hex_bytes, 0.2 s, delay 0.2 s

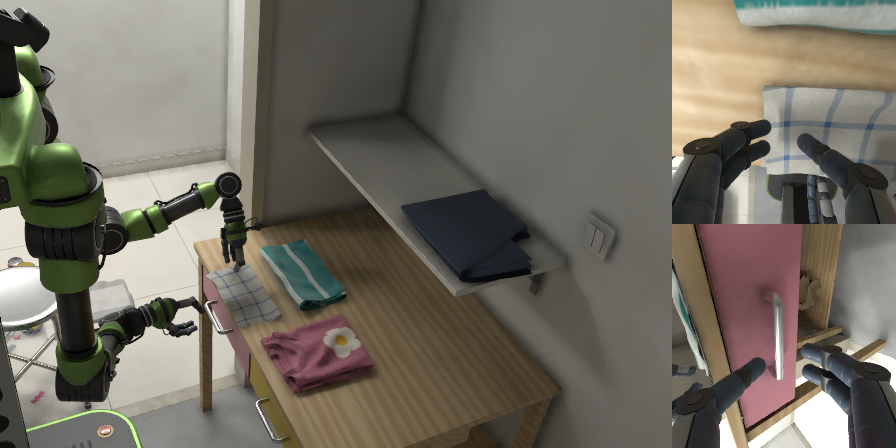R -250 1414 1481, 67 56 49, -45 83 -32, 34, tips 0 -26 146, 12 25 147, -12 25 147. L -161 1316 1620, -2 100 4, 46 4 -89, 25, tips 0 22 145, 12 -21 146, -12 -21 147. Base. Camera 2104, 6 58 81, 99 -10 0

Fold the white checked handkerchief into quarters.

800800800800800800BAE8008008008008008008008008007FA800827800800800CCE800800800800800800800800800800800800
